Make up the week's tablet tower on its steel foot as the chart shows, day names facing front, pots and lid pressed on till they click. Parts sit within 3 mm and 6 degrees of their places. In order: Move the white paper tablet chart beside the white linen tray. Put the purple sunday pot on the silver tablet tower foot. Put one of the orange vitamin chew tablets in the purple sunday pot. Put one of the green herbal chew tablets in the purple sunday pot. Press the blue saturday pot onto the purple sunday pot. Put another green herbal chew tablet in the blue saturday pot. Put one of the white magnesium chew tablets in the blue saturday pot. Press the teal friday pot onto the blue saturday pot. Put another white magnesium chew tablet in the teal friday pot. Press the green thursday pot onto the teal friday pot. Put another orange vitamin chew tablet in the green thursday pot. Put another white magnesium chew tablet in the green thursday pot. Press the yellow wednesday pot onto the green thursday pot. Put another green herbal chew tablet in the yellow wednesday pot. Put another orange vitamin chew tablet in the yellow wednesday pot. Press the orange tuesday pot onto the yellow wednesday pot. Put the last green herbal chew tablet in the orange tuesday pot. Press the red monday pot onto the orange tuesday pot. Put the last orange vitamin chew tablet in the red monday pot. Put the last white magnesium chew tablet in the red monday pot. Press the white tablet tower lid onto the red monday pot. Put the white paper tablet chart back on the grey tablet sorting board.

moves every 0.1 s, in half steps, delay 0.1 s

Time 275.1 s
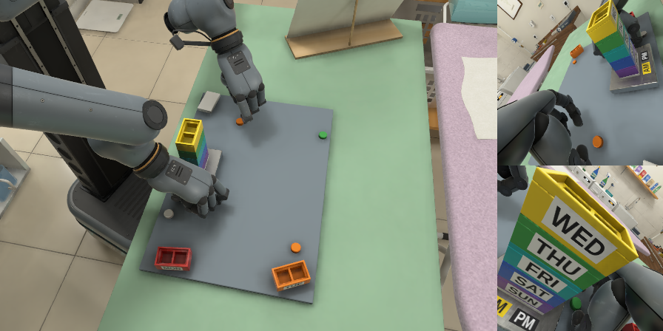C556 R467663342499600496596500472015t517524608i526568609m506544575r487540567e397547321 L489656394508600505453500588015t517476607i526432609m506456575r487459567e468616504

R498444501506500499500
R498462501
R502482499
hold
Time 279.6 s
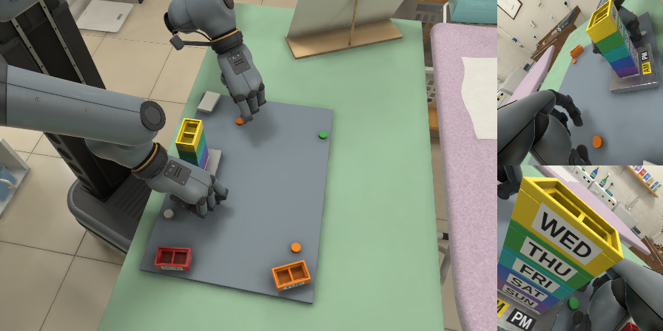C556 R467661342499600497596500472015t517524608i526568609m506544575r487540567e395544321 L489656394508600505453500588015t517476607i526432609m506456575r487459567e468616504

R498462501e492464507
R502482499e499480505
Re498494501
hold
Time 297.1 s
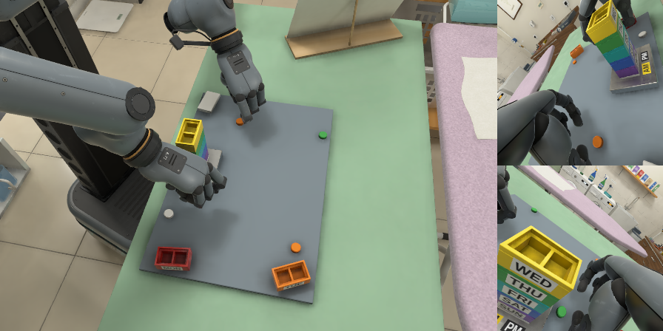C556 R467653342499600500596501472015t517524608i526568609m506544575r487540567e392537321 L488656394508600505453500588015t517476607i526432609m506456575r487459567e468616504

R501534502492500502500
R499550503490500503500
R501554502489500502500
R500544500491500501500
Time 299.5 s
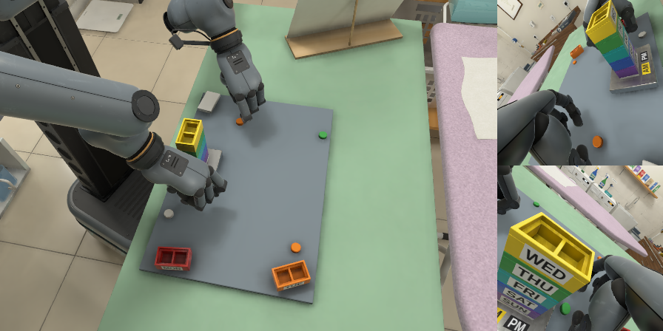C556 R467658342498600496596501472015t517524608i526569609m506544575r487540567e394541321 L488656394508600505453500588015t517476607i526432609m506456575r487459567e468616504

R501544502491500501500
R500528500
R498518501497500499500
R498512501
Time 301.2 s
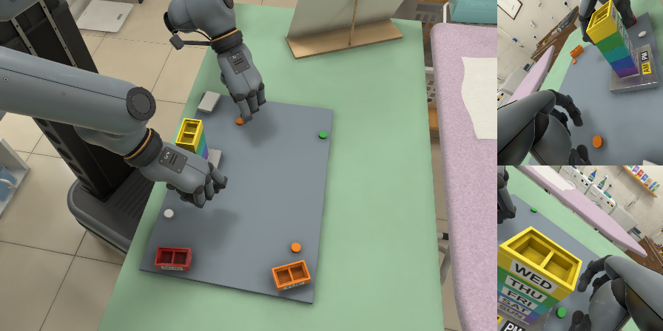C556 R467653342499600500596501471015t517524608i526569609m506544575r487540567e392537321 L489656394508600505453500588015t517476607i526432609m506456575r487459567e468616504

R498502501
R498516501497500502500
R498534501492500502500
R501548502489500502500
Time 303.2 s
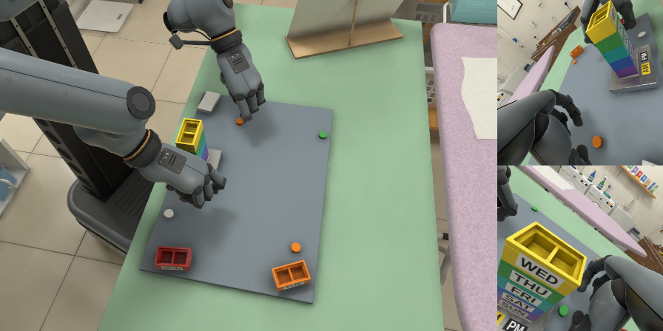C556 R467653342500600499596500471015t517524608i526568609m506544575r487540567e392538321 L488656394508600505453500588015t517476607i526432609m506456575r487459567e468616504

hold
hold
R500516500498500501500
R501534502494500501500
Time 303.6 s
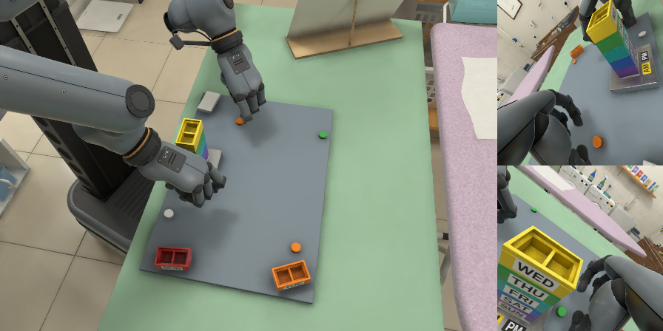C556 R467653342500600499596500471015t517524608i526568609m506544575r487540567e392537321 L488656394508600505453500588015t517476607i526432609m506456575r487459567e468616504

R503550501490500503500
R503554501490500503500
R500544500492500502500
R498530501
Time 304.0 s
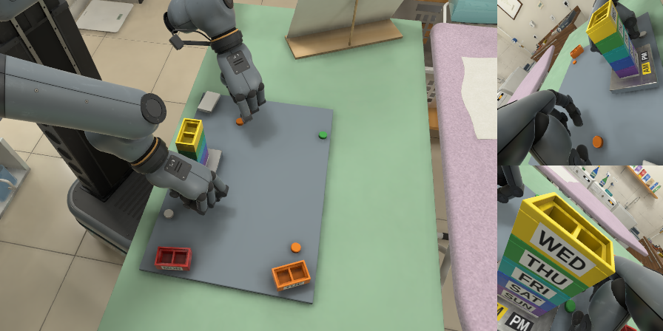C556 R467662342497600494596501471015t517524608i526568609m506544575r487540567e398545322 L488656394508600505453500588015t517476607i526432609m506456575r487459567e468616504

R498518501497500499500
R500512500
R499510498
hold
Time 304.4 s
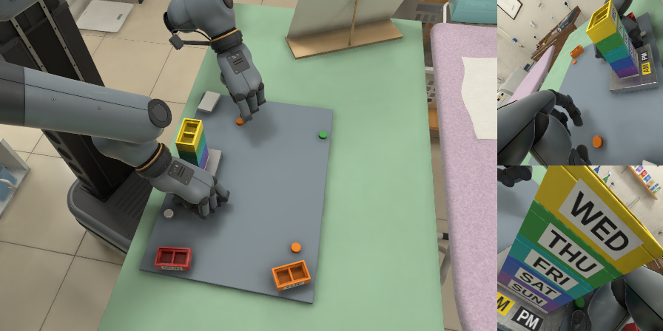C556 R467666342498600491596500471015t517524608i526568609m506544575r487540567e399548322 L488656394508600505453500588015t517476607i526432609m506456575r487459567e468616504

hold
R497494499506500499500i500501501
R497476499511500498500
R501452497512500497500
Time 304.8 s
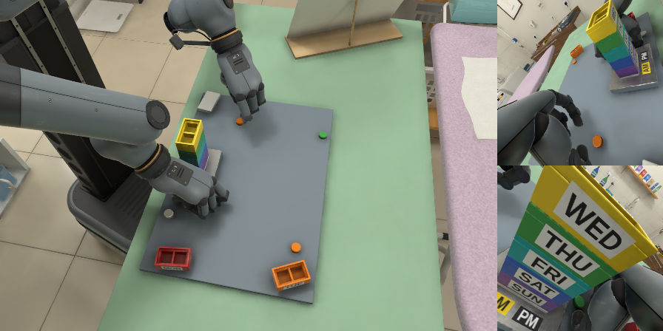C556 R467665342498600494596500471015t517524608i526568609m506544575r487540567e398548321 L488656394508600505453500588015t517476607i526432609m506456575r487459567e468616504

R499438498510500497500
R500444500506500499500e482452506
R498462501e496464509
R500482500
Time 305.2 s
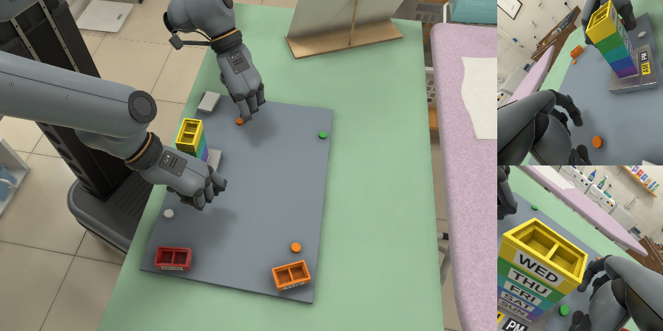C556 R467654342500600500596500471015t517524608i526568609m506544575r487540567e393539321 L488656394508600505453500588015t517476607i526432609m506456575r487459567e468616504

R502496499
R500500500
hold
R498502501
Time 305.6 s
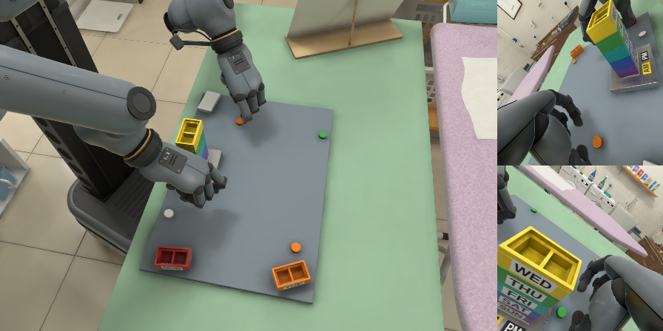C556 R467653342499600500596501471015t517524608i526568609m506544575r487540567e393537322 L488656394508600505453500588015t517476607i526432609m506456575r487459567e468616504

R501516502496500500500
R501534502491500501500
R500548500489500502500
R500554500490500503500
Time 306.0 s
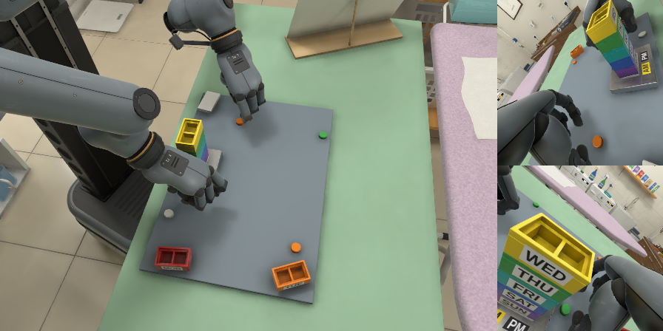C556 R467658342499600496596500471015t517524608i526568609m506544575r487540567e395540322 L488656394508600505453500588015t517476607i526432609m506456575r487459567e468616504

R501544502492500502500
R499530503494500501500
R500518500
R500512500
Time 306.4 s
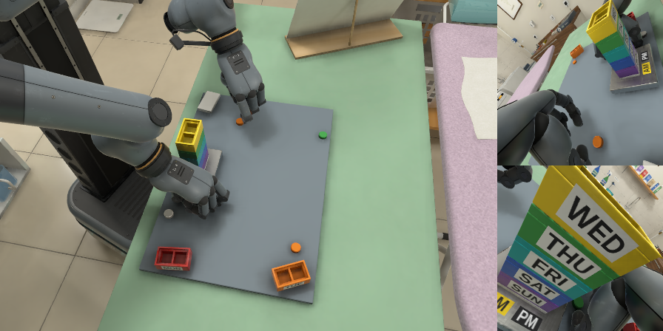C556 R467666342497600491596500471015t517524608i526568609m506544575r487540567e400547322 L488656394508600505453500588015t517476607i526432609m506456575r487459567e468616504

R497510499
hold
hold
R497492499506500499500
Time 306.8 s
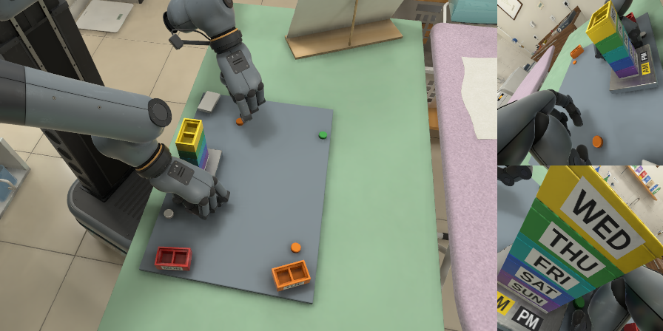C556 R467666342498600491596500471014t517525607i526568608m506544575r487540567e400548322 L488656395508600505453500588015t517476607i526432609m506456575r487459567e468616504

R497476499512500497500
R500452496512500497500
R499438498510500497500
R500444500
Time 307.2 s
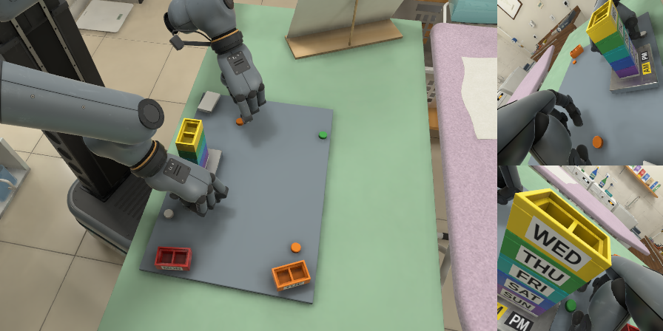C556 R467660342499600498596500471015t517524608i526568609m506544575r487540567e396544321 L488656394508600505453500588015t517476607i526432609m506456575r487459567e468616504

R498462501503500501500
R501482502
hold
hold
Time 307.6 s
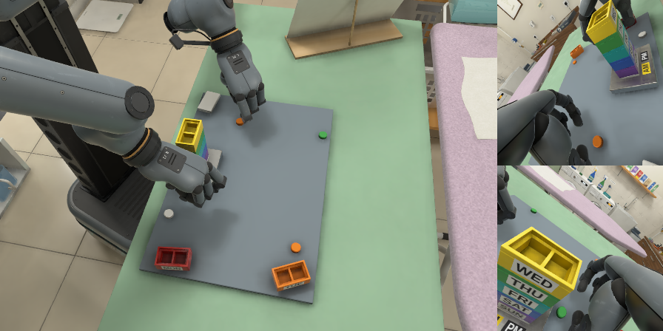C556 R467653342500600500596500471015t517524608i526568609m506544575r487540567e392537321 L488656394508600505453500588015t517476607i526432609m506456575r487459567e468616504

R499500498
R500502500
R500516500496500500500e513508502
R500534500492500502500
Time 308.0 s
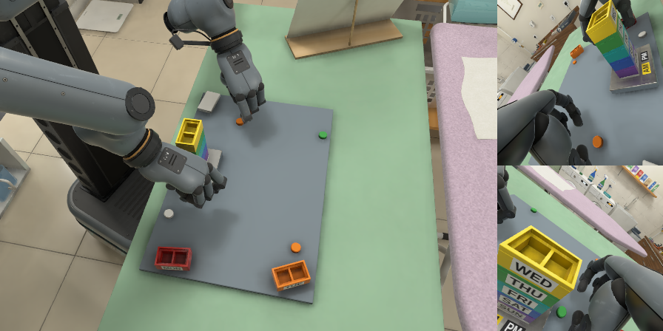C556 R467653342500600500596500471015t517524608i526568609m506544575r487540567e392538321 L488656394508600505453500588015t517476607i526432609m506456575r487459567e468616504

R501548502489500502500
R501554502489500502500
R500542500492500502500
R498528501494500501500
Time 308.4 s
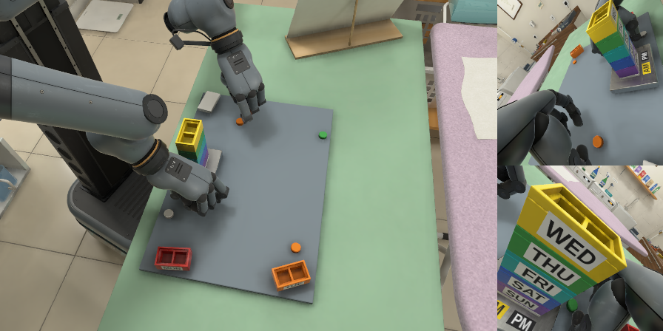C556 R467664342498600493596500471015t517524608i526568609m506544575r487540567e398544322 L489656394508600505453500588015t517476607i526432609m506456575r487459567e468616504

R498518501
R500514500
hold
hold
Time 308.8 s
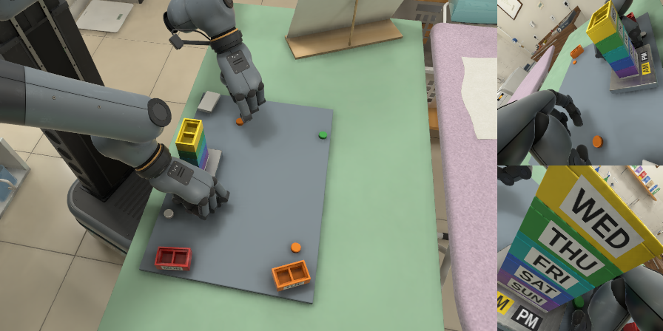C556 R467666342498600491596499471014t517525607i526568609m506544575r487540567e400548322 L488656395508600505453500588015t517476607i526432609m506456575r487459567e468616504

hold
R497492499507500500500
R499476498511500498500
R501452497512500497500
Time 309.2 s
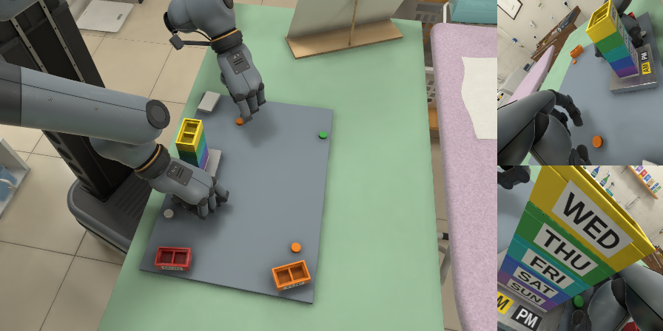C556 R467665342498600494596500471015t517525608i526568609m506544575r487540567e399547322 L488656394508600505453500588015t517476607i526432609m506456575r487459567e468616504

R499438498512500497500
R499444498
R498462501
R500482500
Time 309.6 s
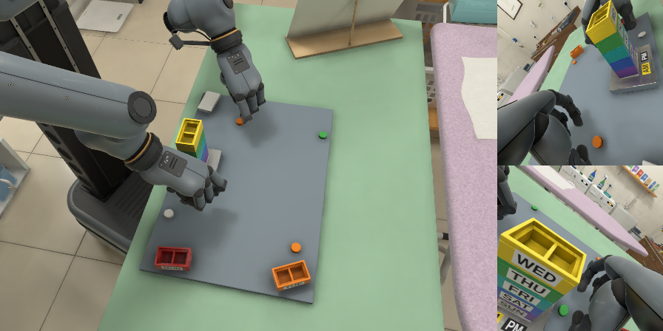C556 R467654342500600500596500471015t517524608i526568609m506544575r487540567e393539321 L488656394508600505453500588015t517476607i526432609m506456575r487459567e468616504

hold
hold
hold
R501516502496500500500
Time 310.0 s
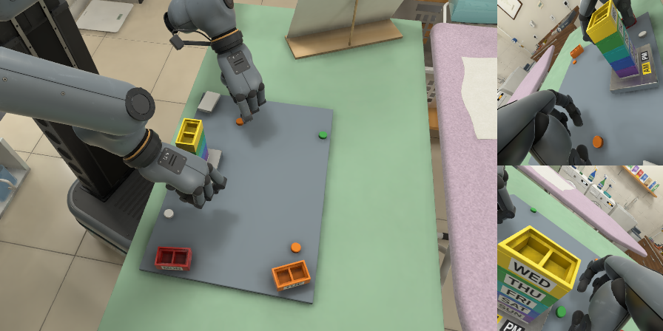C556 R467653342499600500596501471015t517524608i526568609m506544575r487540567e392537321 L488656394508600505453500588015t517476607i526432609m506456575r487459567e468616504

R500534504492500502500
R500550504490500503500
R501554502489500502500
R500544500491500501500
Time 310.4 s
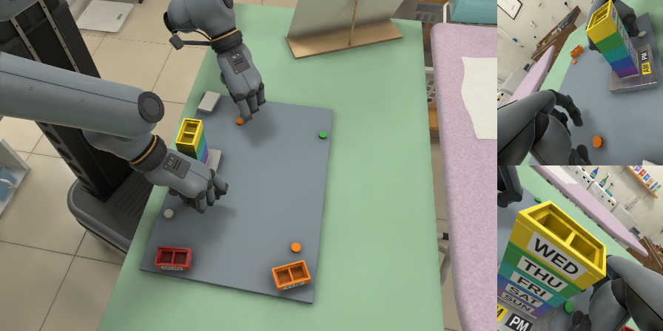C556 R467661342498600495596501471015t517524608i526568609m506544575r487540567e396542321 L488656394508600505453500588015t517476607i526432609m506456575r487459567e468616504

R500528500494500501500
R498518501
R498514501
hold
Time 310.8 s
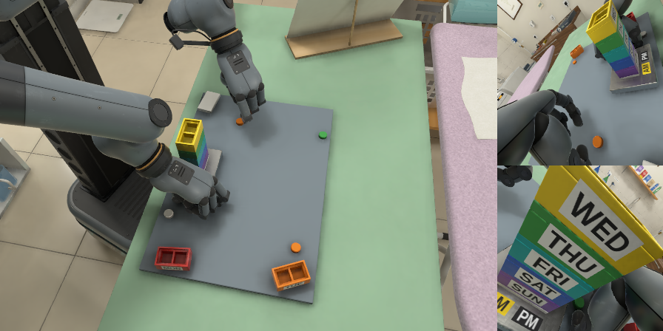C556 R467666342497600491596500471015t517524608i526568609m506544575r487540567e400548322 L488656394508600505453500588015t517476607i526432609m506456575r487459567e468616504

hold
hold
R497494499506500499500
R497476499511500498500
R499450498512500497500
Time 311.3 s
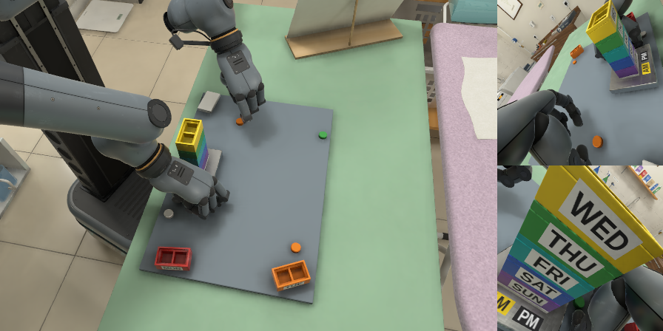C556 R467666343498600493596500471015t517525608i526568609m506544575r487540567e399548321 L488656394508600505453500588015t517476607i526432609m506456575r487459567e468616504

R499438498510498497500
R500446500506500499500
R498464501
R502482499
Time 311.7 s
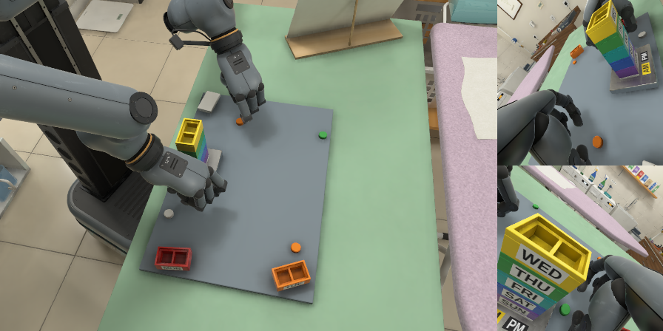C556 R467655342500600500596500471015t517524608i526569609m506544575r487540567e393540321 L488656394508600505453500588015t517476607i526432609m506456575r487459567e468616504

hold
R500500500
hold
R498502501
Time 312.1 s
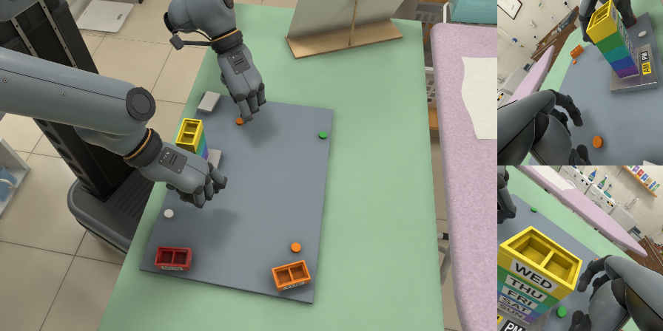C556 R467653342499600500596501471015t517524608i526569609m506544575r487540567e392538321 L488656394508600505453500588015t517476607i526432609m506456575r487459567e468616504

R499516503496500500500
R501534502491500501500
R501548502491500501500
R500552500491500501500
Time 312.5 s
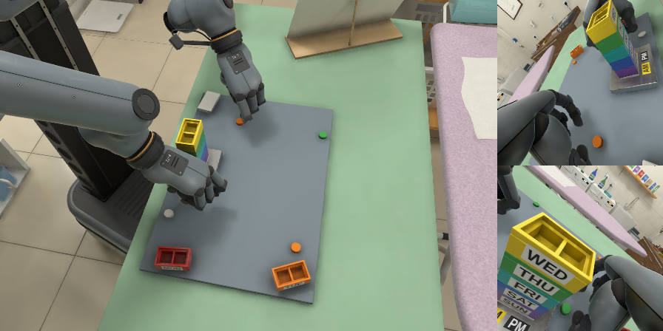C556 R467658343499600496596500471015t517524608i526569609m506544575r487540567e394541321 L488656394508600505453500588015t517476607i526432609m506456575r487459567e468616504

R500542500492500502500
R499530503494500501500
R500518500
R498514501
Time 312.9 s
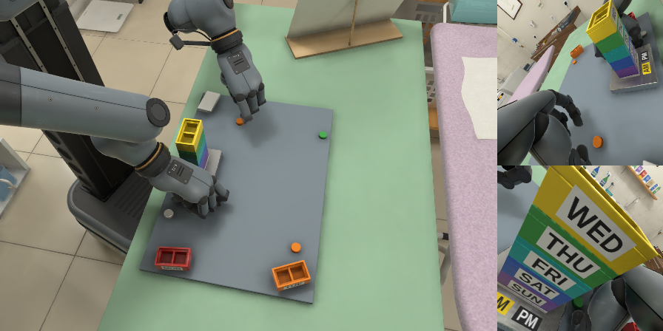C556 R467666343498600491596500471015t517524608i526568609m506544575r487540567e398548321 L488656394508600505453500588015t517476607i526432609m506456575r487459567e468616504

hold
hold
hold
R499492498506500499500
R499476498511500498500
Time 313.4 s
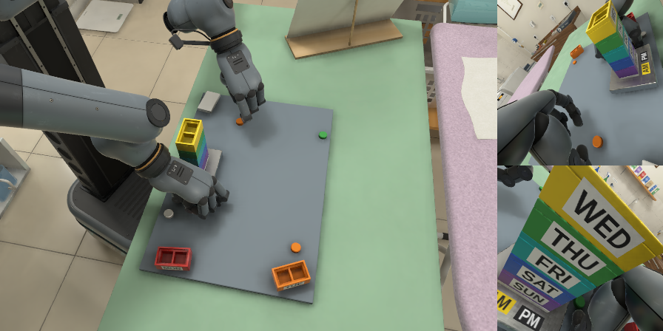C556 R467666343498600491596499471014t517525607i526568608m506544575r487540567e399549321 L488656394508600505453500588015t517476607i526432609m506456575r487459567e468616504

R501452497512500497500e482456501
R499436498511498498500e476444503
R498444501e479454503
R500464500503500501500
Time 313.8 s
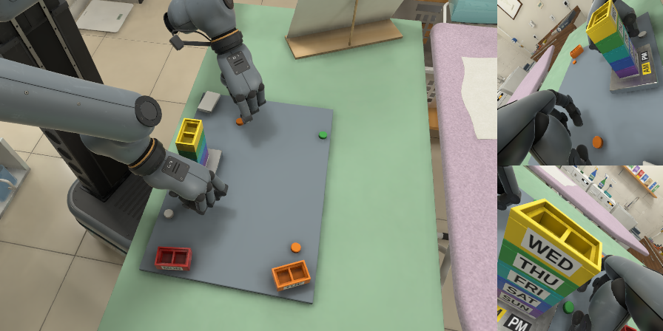C556 R467658342500600499596500472015t517524608i526568609m506544575r487540567e394541321 L488656394508600505453500588015t517476607i526432609m506456575r487459567e468616504

R502482499
hold
hold
hold
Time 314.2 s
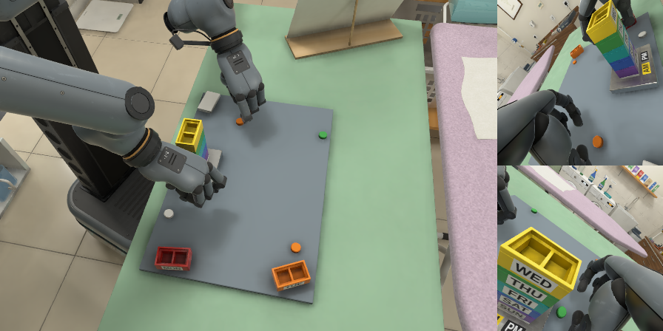C556 R467653342499600500596501472015t517524608i526568609m506544575r487540567e392537321 L488656394508600505453500588015t517476607i526432609m506456575r487459567e468616504

R499516503496500500500
R499534503491500501500
R499550503489500502500
R501554502490500503500
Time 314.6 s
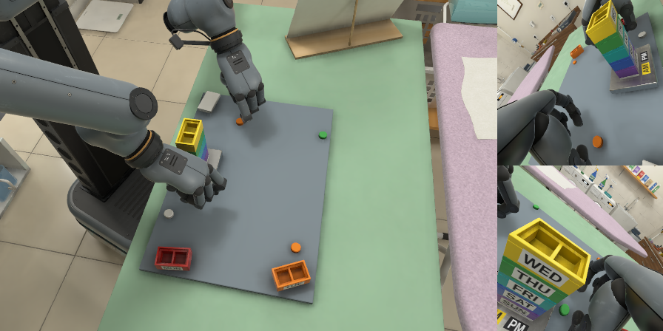C556 R467656343499600497596500472015t517524608i526568609m506544575r487540567e394540321 L488656394508600505453500588015t517476607i526432609m506456575r487459567e468616504

R500544500492500502500
R500528500494500501500
R500520500
R498514501
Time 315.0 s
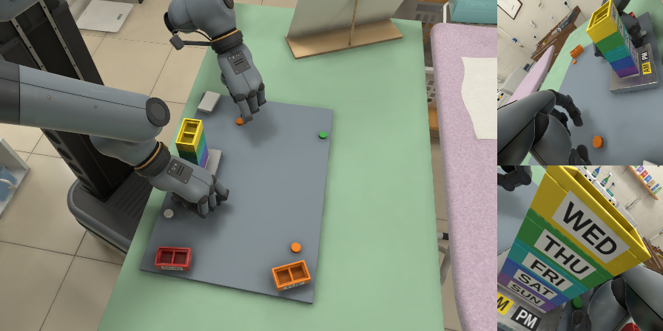C556 R467666342497600491596500472015t517524608i526568609m506544575r487540567e399547322 L489656394508600505453500588015t517476607i526432609m506456575r487459567e468616504

hold
R498510501500500500500
hold
hold
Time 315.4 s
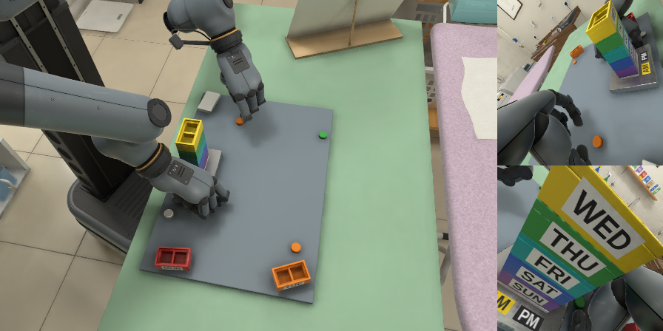C556 R467666343498600491596499472014t517525607i526568608m506544575r487540567e399549322 L488656394508600505453500588015t517476607i526432609m506456575r487459567e468616504

R497492499504500500500
R497476499511500498500
R499452498512500497500
R497438499511500498500e472446500
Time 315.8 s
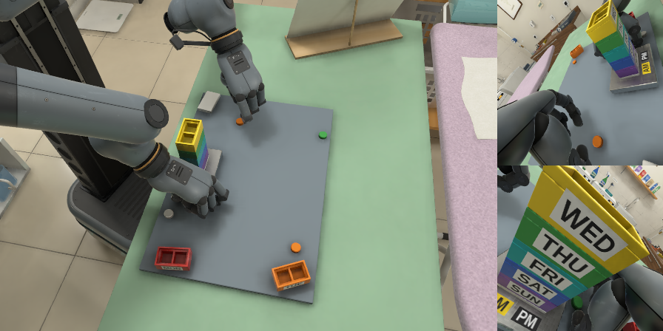C556 R467664343499600494596500471015t517525608i526568609m506544575r487540567e397547321 L489656394508600505453500588015t517476607i526432609m506456575r487459567e468616504

R500444500506500499500e485452506
R501462502
R501482502
hold
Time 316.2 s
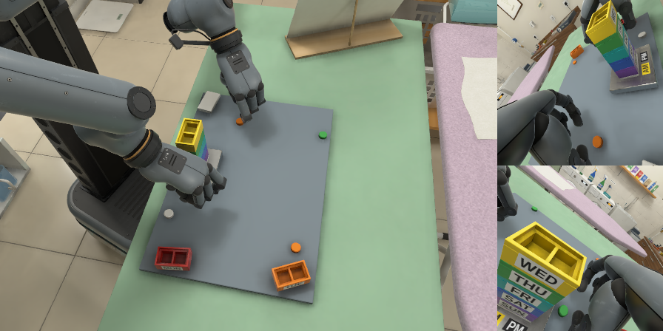C556 R467653343500600499596500471015t517524608i526568609m506544575r487540567e393538321 L488656394508600505453500588015t517476607i526432609m506456575r487459567e468616504

R501500497
hold
R500502500
R499516503498500501500
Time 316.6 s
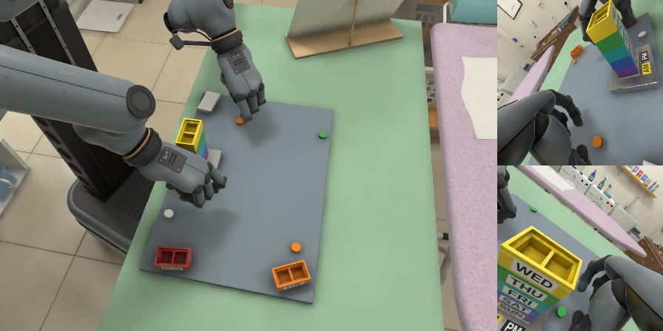C556 R467653342499600499596500471015t517524608i526568609m506544575r487540567e393537322 L488656394508600505453500588015t517476607i526432609m506456575r487459567e468616504

R501534502494500501500
R502548499490500503500
R500554500490500503500
R500544500491500501500
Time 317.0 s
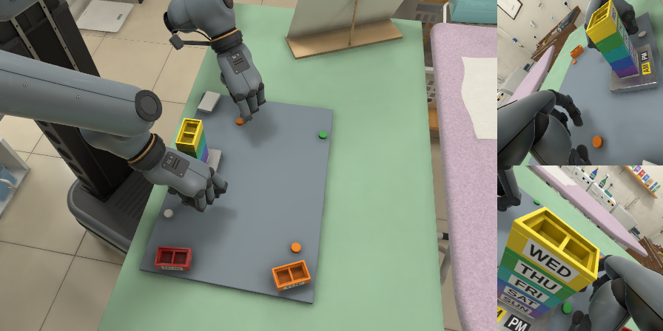C556 R467659342498600496596501471015t517524608i526568609m506544575r487540567e396542322 L488656394508600505453500588015t517476607i526432609m506456575r487459567e468616504

R500530500
R500518500497500499500
R497512499
R497510499
